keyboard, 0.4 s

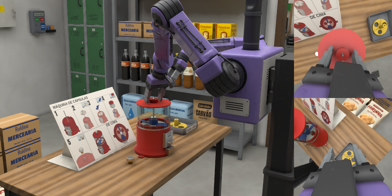R 116 375 1861, -54 82 -19, -32 0 95, 60. L 29 407 1585, -19 92 34, 87 0 50, 62. Base. Camera 1420, 0 25 97, 100 0 0

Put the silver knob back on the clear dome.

L> d2 r18 s3
